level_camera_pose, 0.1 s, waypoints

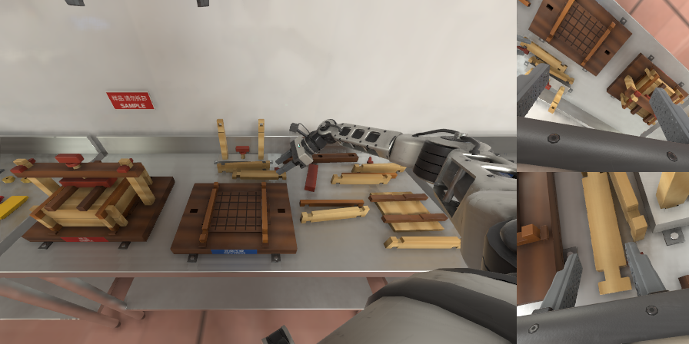R 80 431 512, -71 71 2, 2 0 100, 48. L -119 -16 260, 0 100 0, -91 0 -43, 110. Base. Head -25 42. Camera 488, 0 67 74, 100 0 0
R520608378429571502502500600048 L470496315500600500409500457110 B500500500 E500500

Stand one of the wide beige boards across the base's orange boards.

R522608379430571502502500600048
